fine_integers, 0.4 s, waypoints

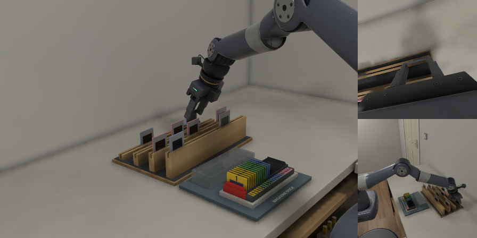R 801 -122 62, 46 10 -88, 20 -98 0, 49. Base. Camera -107 641 458, 75 -58 -33, -62 -78 -3
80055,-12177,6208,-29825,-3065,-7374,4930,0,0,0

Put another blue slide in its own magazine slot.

78824,-11800,11829,-29602,-3903,-7308,4428,-6,0,-1
